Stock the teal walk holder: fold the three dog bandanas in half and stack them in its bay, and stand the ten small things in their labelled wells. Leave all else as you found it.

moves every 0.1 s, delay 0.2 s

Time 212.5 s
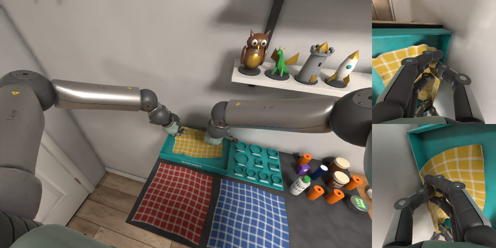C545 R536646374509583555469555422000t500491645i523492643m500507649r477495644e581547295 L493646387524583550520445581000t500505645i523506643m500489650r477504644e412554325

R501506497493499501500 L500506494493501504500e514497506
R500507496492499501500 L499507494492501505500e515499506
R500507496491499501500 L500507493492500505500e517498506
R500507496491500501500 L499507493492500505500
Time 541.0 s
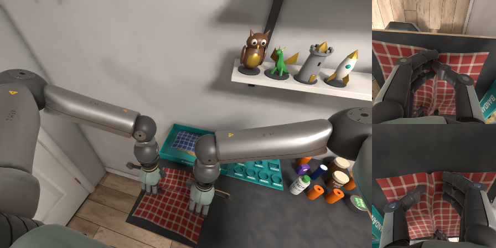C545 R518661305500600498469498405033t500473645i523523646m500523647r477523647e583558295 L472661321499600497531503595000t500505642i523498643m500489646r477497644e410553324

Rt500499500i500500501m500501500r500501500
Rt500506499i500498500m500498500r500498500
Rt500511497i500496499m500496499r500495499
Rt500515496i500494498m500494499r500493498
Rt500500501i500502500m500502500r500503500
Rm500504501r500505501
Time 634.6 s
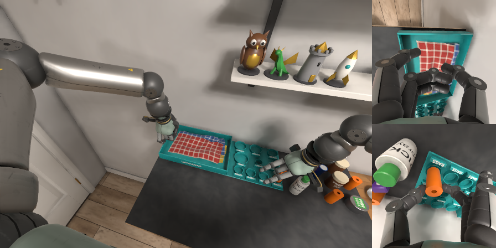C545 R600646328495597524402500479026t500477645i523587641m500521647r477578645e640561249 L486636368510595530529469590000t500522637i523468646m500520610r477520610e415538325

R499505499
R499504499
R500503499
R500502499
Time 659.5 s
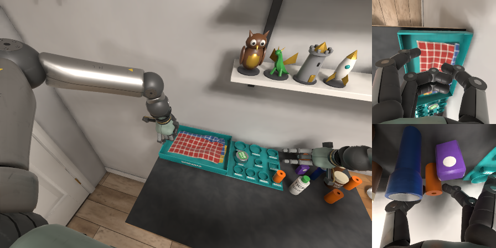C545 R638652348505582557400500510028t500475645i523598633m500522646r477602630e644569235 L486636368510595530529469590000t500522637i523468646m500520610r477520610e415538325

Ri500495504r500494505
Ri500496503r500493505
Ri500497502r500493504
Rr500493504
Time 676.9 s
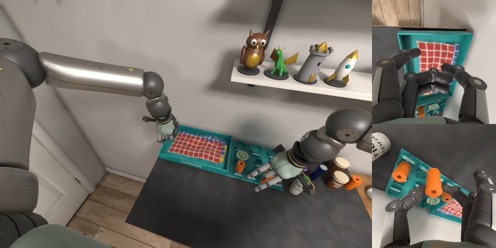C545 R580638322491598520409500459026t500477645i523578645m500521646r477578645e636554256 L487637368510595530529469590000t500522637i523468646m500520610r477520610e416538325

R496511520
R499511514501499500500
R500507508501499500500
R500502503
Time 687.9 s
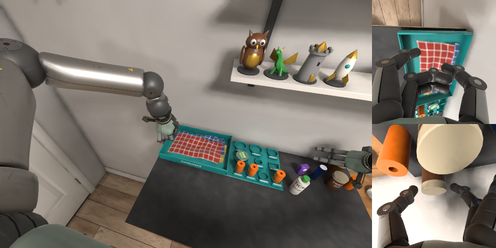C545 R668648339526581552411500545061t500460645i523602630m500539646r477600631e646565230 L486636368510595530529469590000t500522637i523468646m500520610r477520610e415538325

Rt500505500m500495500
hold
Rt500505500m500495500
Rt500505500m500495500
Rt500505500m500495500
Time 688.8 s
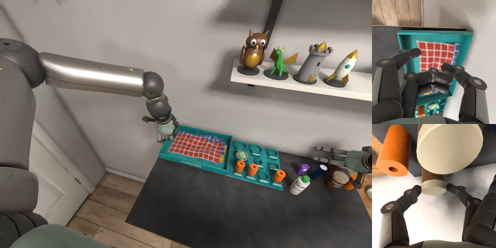C545 R668648339526581552411500545044t500468645i523602630m500530646r477603629e646565230 L486636368510595530529469590000t500522637i523468646m500520610r477520610e415538325

Rt500509497i500496504m500485496r500494505
Rt500513496i500494505m500479494
Ri500493505r500494505
Rt500513497i500494505m500480494r500494505
Ri500493505r500494505
Ri500493504r500493505
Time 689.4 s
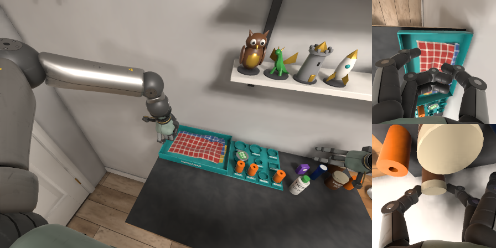C545 R668648339526581552411500545041t500470644i523597634m500529646r477597634e646565230 L486636368510595530529469590000t500522637i523468646m500520610r477520610e415538325

Ri500493504r500493504
R499495499i500493504r500496503
R499489499501500499500i500493504r500495503
R499483499i500493504r500495503e501492499
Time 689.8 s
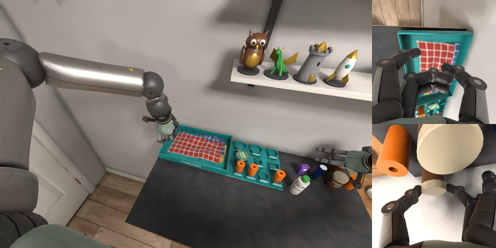C545 R668648339526581552411500545041t500470644i523588640m500529646r477589640e646565230 L486636368510595530529469590000t500522637i523468646m500520610r477520610e415538325

R497479498500499500500i500494503r500498501
R490478500500497500500i500496502r500498501
R479479504500494500500
R468483507500493500500
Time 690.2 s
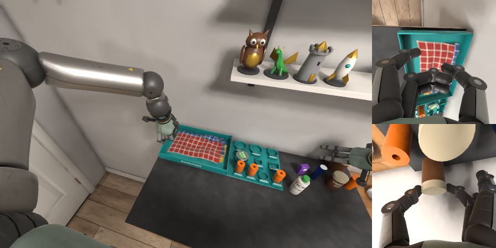C545 R668642339526581553410500544041t500470644i523581644m500529646r477584642e646561229 L486636368510595530529469590000t500522637i523468646m500520610r477520610e415538325

R461485511500493500500
R458489512500493500500i500499500r500498501
R459494511500493500500
R461498510500493500500e497498515
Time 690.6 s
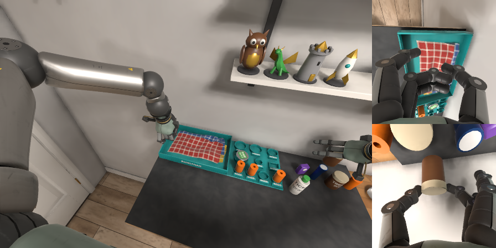C545 R656634343521581555407500536041t500470644i523579645m500529646r477584643e646559229 L486636368510595530529469590000t500522637i523468646m500520610r477520610e415538325

R464501510500494500500e494498518
R464502510500494500500
R464503510500494500500
R464503510500494500500
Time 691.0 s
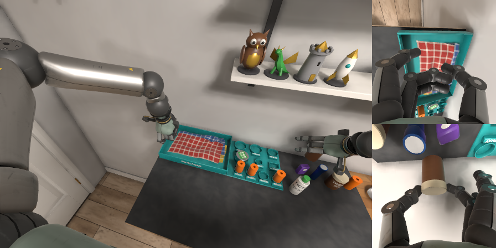C545 R641633347516581557404500527041t500470644i523578645m500529646r477582643e645559235 L486636368510595530529469590000t500522637i523468646m500520610r477520610e415538325

R463503510500494500500
R464503510500494500500
R464502510501495500500e490501521
R464501510501495500500
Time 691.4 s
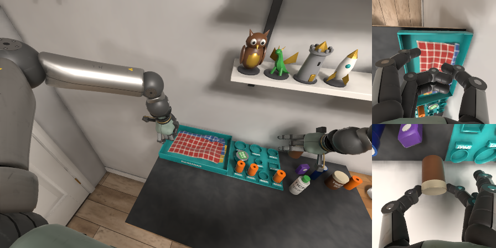C545 R623635353510581558401500517041t500470644i523578645m500529646r477582643e642560242 L486636368510595530529469590000t500522637i523468646m500520610r477520610e415538325

R465501510500495500500
R465502510500495500500
R465501511500495500500
R464501511500495500500
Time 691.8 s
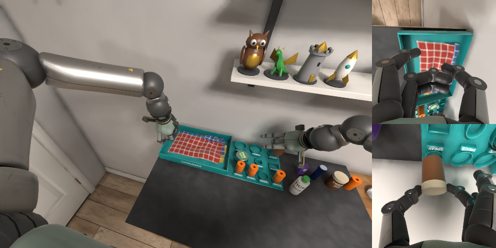C545 R607637358506581559400500509041t500470644i523578645m500529646r477582643e638561251 L486636368510595530529469590000t500522637i523468646m500520610r477520610e415538325

R464502510500495500500e485502523
R464502510500495501500e483501523
R465502512500496501500e482500524
R469503512500497500500e481502523
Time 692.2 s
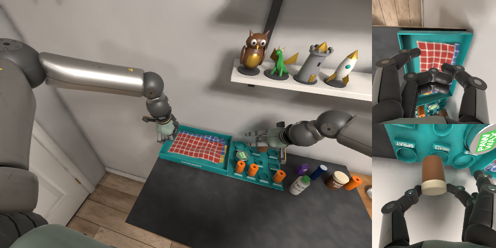C545 R592638363502581559400501502041t500470644i523578645m500529646r477582643e633562260 L486636368510595530529469590000t500522637i523468646m500520610r477520610e416538324

R471503512
R477502510501499500500
R484502507
R491500504
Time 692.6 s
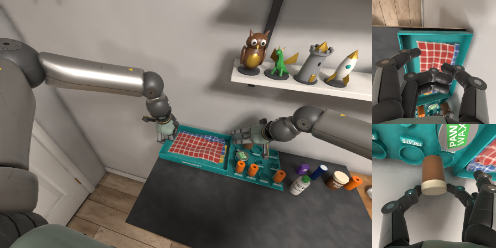C545 R578640368498581559400500497041t500470644i523578645m500529646r477582643e625563269 L487636368510595530529469590000t500522637i523468646m500520610r477520610e416538324

hold
R500499499
hold
hold
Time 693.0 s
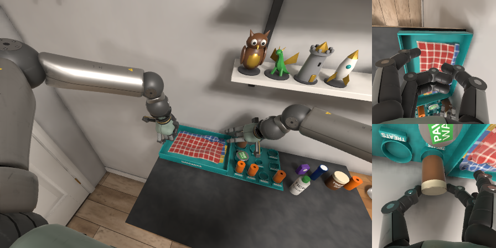C545 R573641371498581559400500497041t500470644i523578645m500529646r477582643e622564273 L487636368510595530529469590000t500522637i523468646m500520610r477520610e416538324

hold
hold
R502499498
hold
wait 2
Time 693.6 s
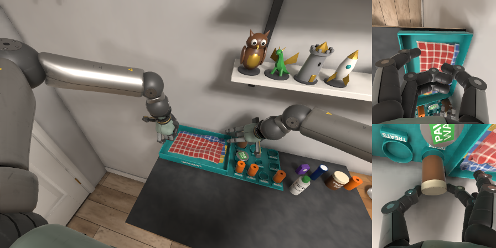C545 R573641371498580559400500497041t500470644i523578645m500529646r477582643e622564272 L487636368510595530529469590000t500522637i523468646m500520610r477520610e416538324

R500500499
R500502498
R499503498
R499503498
R500503498
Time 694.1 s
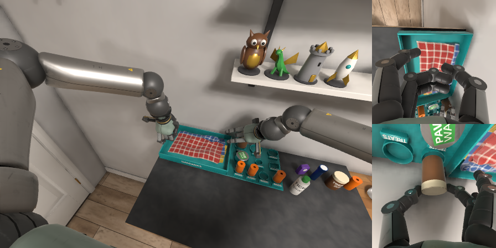C545 R573642371498581559400500497041t500470644i523578645m500529646r477582643e622564272 L486636368510595530529469590000t500522637i523468646m500520610r477520610e416538324

R500504498
R500504499
R500503499
R500503499
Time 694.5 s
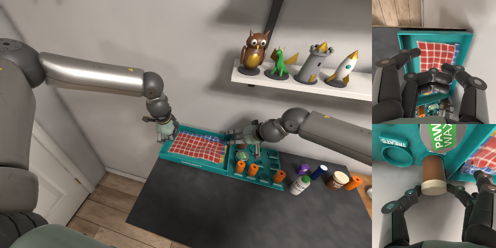C545 R573644370498581559400500497041t500470644i523578645m500529646r477582643e622566272 L486636368510595530529469590000t500522637i523468646m500520610r477520610e416538324

R500503499
R500503499
hold
R500501498
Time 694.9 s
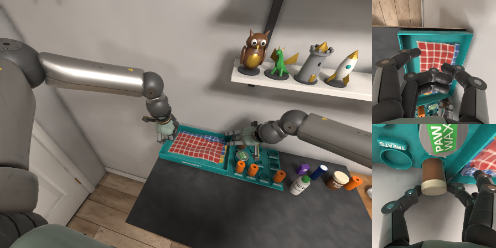C545 R573646371498581559400500497041t500470644i523578645m500529646r477582643e622567272 L486636368510595530529469590000t500522637i523468646m500520610r477520610e416538324

hold
R500501498
R500501499
hold
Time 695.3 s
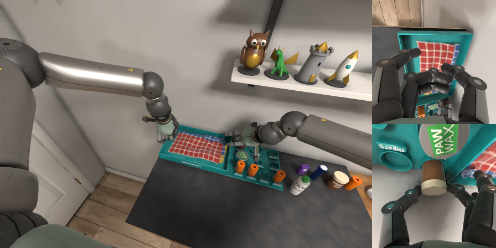C545 R573646371498580559400500497041t500470644i523578645m500529646r477582643e622567272 L486636368510595530529469590000t500522637i523468646m500520610r477520610e416538324

R500501498
R500502498
R500499499
hold
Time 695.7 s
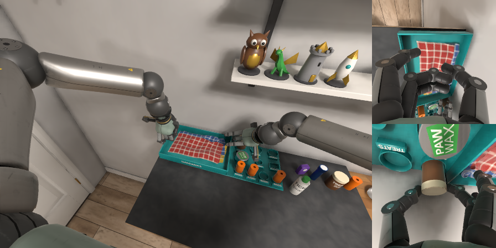C545 R573647371498580560400500497041t500470644i523578645m500529646r477582643e622568272 L487636368510595530529469590000t500522637i523468646m500520610r477520610e416538324

hold
R500499498
hold
hold
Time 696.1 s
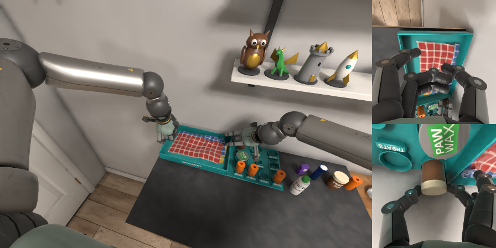C545 R573647371498580559400500497041t500470644i523578645m500529646r477582643e622568272 L487636368510595530529469590000t500522637i523468646m500520610r477520610e416538324

Rt500512497r500499500
Rt500506499m500490498
Rt500499500m500500501r500501500
Rm500501500r500501500
hold
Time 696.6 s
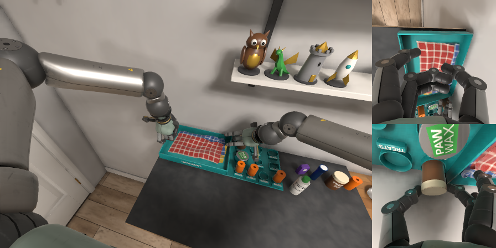C545 R573647371498580559400500497042t500469645i523578645m500529646r477581644e622568272 L487636368510595530529469590000t500522637i523468646m500520610r477520610e416538324

Rt500499500m500500499
Rm500501500
Rt500494500i500503499m500505500r500502498
Rt500493500i500512493m500507500r500510494
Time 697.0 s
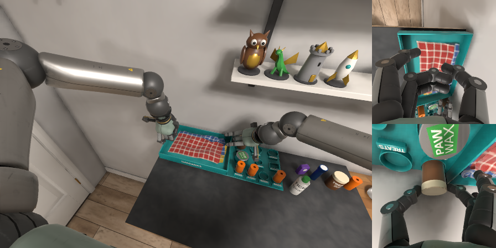C545 R573647371498581559400500497045t500468645i523578645m500531646r477583644e622568272 L486636368510595530529469590000t500522637i523468646m500520610r477520610e416538324

Rt500494500i500517491m500505500r500512492
Rt500497500i500516490r500513491
Ri500513491r500509493
Ri500505496r500509493
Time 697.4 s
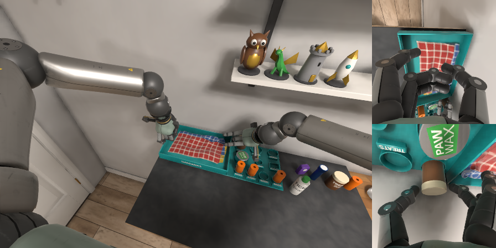C545 R573647371498581559400500497056t500462645i523592638m500536646r477592638e622568272 L486636368510595530529469590000t500522637i523468646m500520610r477520610e416538324

Ri500508493r500506495
Ri500504496
Ri500503497r500501499
Ri500503497r500502498
Ri500503498r500503497
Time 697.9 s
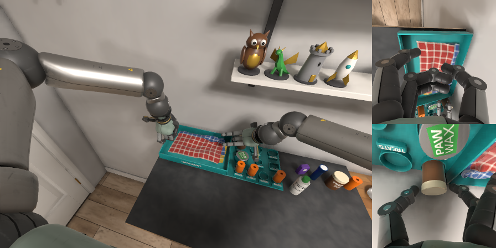C545 R573647371498581559400500497057t500462645i523600632m500536646r477600631e622568272 L486636368510595530529469590000t500522637i523468646m500520610r477520610e416538324

R500494499t500497500m500503500
R500487498502499500500i500503497
R501482496503497500500
R503479494504496500500r500504497
R512479488504495501500
